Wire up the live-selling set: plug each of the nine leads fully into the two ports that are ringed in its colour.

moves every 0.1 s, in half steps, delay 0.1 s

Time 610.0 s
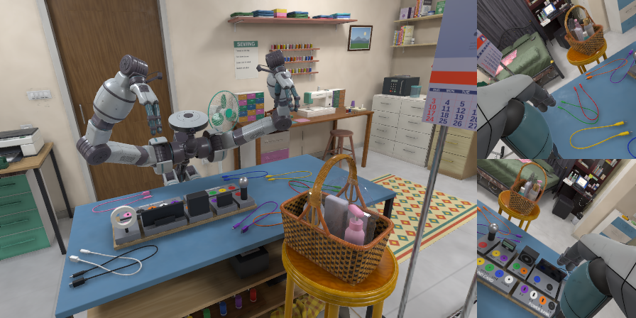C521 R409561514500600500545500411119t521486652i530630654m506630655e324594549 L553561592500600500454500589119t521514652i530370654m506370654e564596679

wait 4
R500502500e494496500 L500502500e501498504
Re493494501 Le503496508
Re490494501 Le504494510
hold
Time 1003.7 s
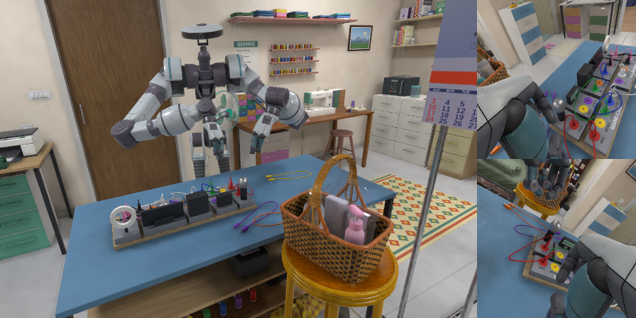C521 R472611551502600491522490403008t524538633i526579636m509555593e349587586 L512594522469594515518490598009t524463633i526421635m509446593e576585632

R596540531497498500500e593536492 L619478568510472516500
R598536530496498499500e593530495 L619474568508472517500
R599536528496498499500e593528500 L619474568508472517500
R598538530496498499500e593526503 L619476568506472517500
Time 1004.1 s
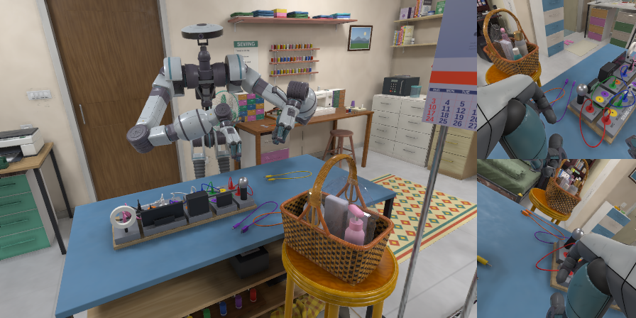C521 R492619557502599488522488403008t524538633i526579636m509555593e368593584 L536588536456589512499486599009t524463633i526421635m509446593e590583653

R596538528e593524506 L617476570506472517500
R596538528496498499500e592524510 L617478572506472517500
R596540528e590522514 L617476570504472518500
R592544527e585520517 L616476568503472517500
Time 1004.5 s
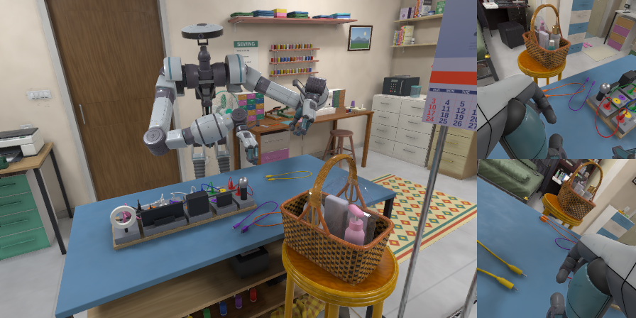C521 R512626563503599486523486404008t524538633i526579636m509555593e387598585 L559583550444583505481482597009t524463633i526421635m509446593e602577675

R571554523e564520519 L605480562501474516500
R545556514e538520518 L588482554500478514500
R520548506499500499500 L559488537500484508500
R504532499 L537490523500490506500
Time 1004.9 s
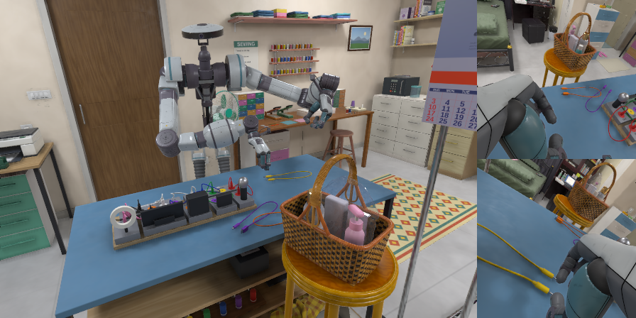C521 R525637567503599486524486404008t524538633i526579636m509555593e401602588 L578579562435576494467479592009t524463633i526421635m509446593e608568697

R499516499 L516496510
hold
hold
hold
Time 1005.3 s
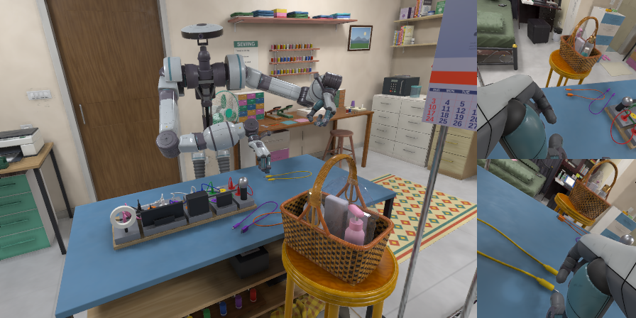C521 R525640566503599485523485404008t524538633i526579636m509555593e401604590 L581578563434575492465478591009t524463633i526421635m509446593e609566702

hold
L500502500
L500504500
hold
hold
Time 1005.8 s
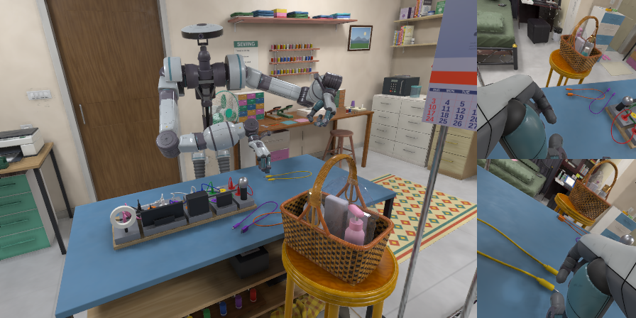C521 R525640567503599485523485404008t524538633i526579636m509555593e401604590 L581578563434575492465478591009t524463633i526421635m509446593e609567702

hold
R501502499
R504502496
R507504493
R509502492
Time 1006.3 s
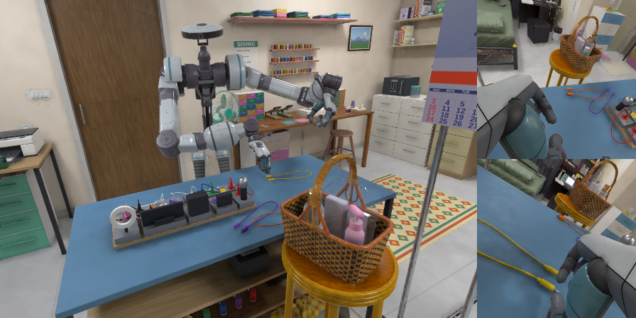C521 R525640566503599485523485404008t524538633i526579636m509555593e401604590 L581578563434575492465478591009t524463633i526421635m509446593e609567702

R507504493
R507502493
R507506493
R507506493
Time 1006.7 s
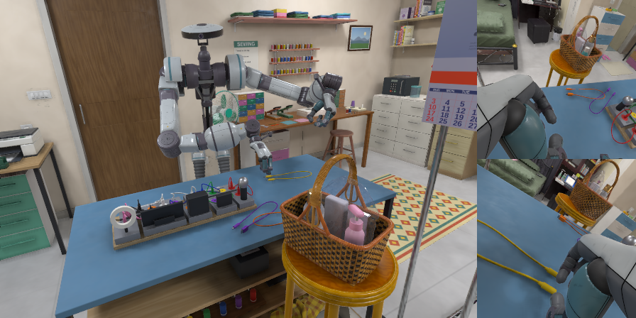C521 R526641565503599485523485404008t524538633i526579636m509555593e403604590 L581578563434575492465478591009t524463633i526421635m509446593e609567702

R503510494
R501510496
R501510499
R501510501
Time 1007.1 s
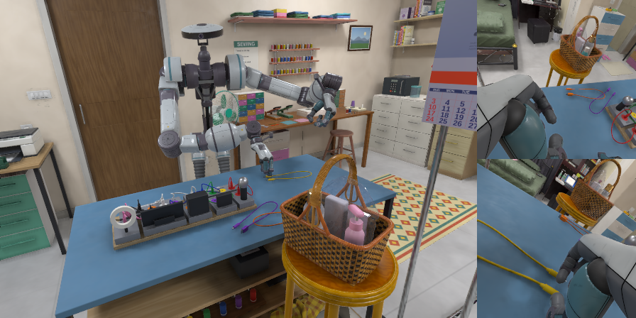C521 R527643563503599485523485404008t524538633i526579636m509555593e403604590 L581578563434575492465478591009t524463633i526421635m509446593e609567702

R500512500
R500512500e497498500
R500510500e499498499
R500510500e499500501
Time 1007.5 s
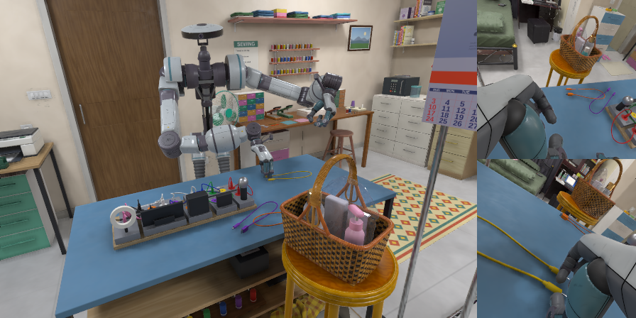C521 R528645564503599485524485404008t524538633i526579636m509555593e403605591 L581578563434575492465478591009t524463633i526421635m509446593e609567702

R499512499e499504501
R500500500
hold
hold
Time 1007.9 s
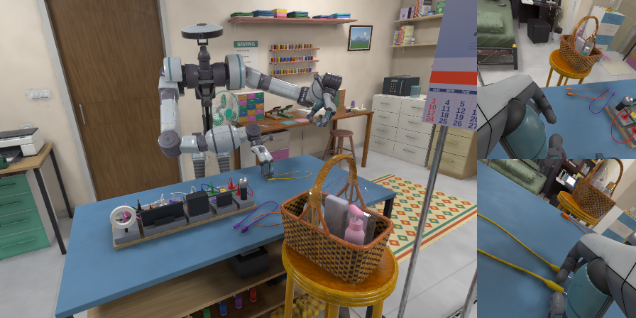C521 R528646564503599485524485404007t524539633i526579636m509555593e403605591 L581578564434575492465478591009t524463633i526421635m509446593e609567702

R500500497t501499501
Rt501499501
hold
Rt500501500i500498499
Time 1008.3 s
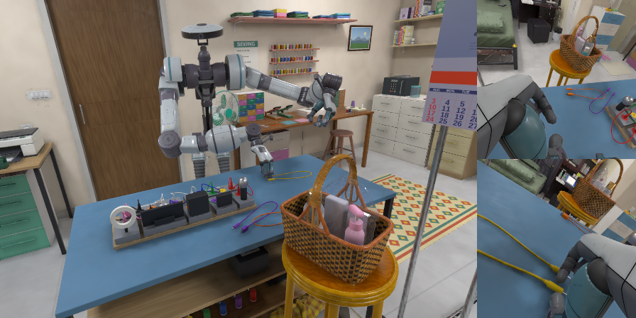C521 R528646564503599485524485404008t524538633i526579636m509555593e403605590 L581578563434575492465478591009t524463633i526421635m509446593e609567702

Rt500505500i501495500
hold
Ri501495500
Rt500503500i500495500
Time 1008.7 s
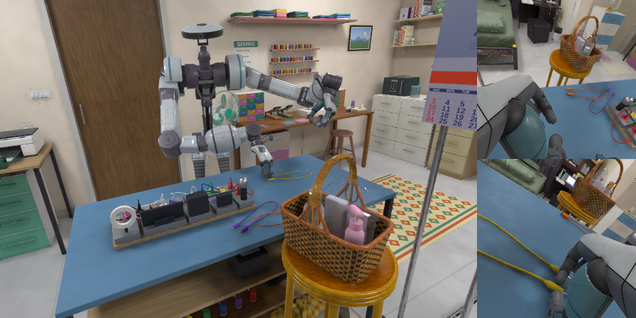C521 R528646563503599485524485404002t524542633i527574636m509555593e403605590 L581578563434575492465478591009t524463633i526421635m509446593e609567702

Ri500495500
Rt500503500i500495500
Rt499500500i500500499
R500502500t500501499i500498499m500500499
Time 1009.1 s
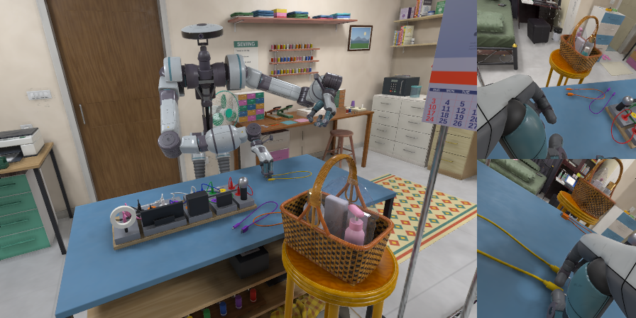C521 R528646563503599485524485404000t524544634i527569636m509555593e403605590 L581578563434575492465478591009t524463633i526421635m509446593e609567702

Rt501503498i501497498m500499496
R500504500
Ri501496499m500500496
R500504500t500503499m500500496
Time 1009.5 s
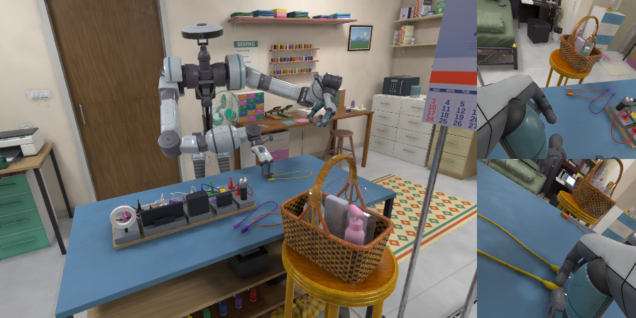C521 R528646563503599485524485404000t524544633i528569635m509554589e403605591 L581578563434575492465478591009t524463633i526421635m509446593e609567702

Rm500500496
Rm500500496
Rm500500496
hold
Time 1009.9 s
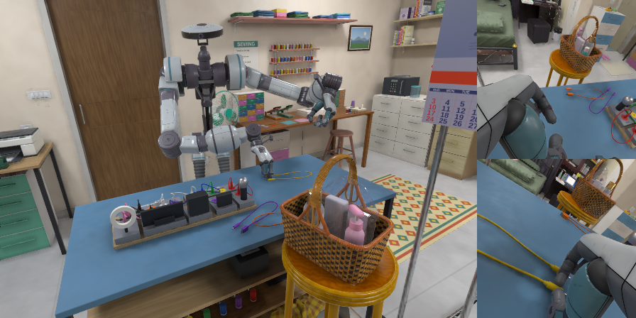C521 R528646563504599485523485404000t524544633i528569635m509554585e403605591 L581578563434575492465478591009t524463633i526421635m509446593e609567702

Rm500501497
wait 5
R500502500
hold
hold
R500486500 L497504500
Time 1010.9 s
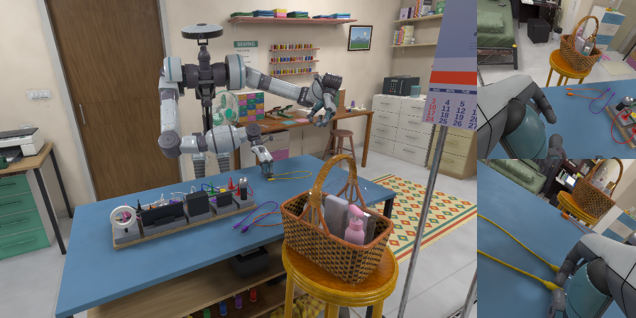C521 R528646563503599485523485404000t524544633i528569635m509555581e403605591 L581578563434575492465478591009t524463633i526421635m509446593e609567702

R503464500t501503499m500500501 L493508499
R518436496501500496500t501504499i500496498e516480484 L486512497
R535420493509498489500t501505498i500495497e524476484 L482514496
R550412487521498473500e514484492 L477520497
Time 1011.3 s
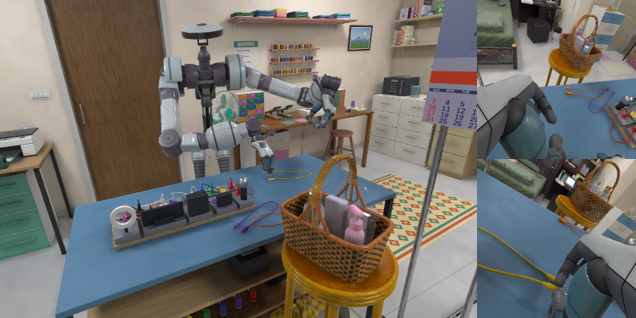C521 R530637563506599486523485404000t524544633i527569636m509555582e404603589 L579580563434575492465478591009t524463633i526421635m509446593e608567702

R555412485533496459500t501506498i501494497m500500499e501500501 L476522499
R559416483540494449500e494512508 L475526497
R562418483541494445500e499516513 L473524496
R564418482541494445500t501506497i501493496m500500498e506518517 L475522494
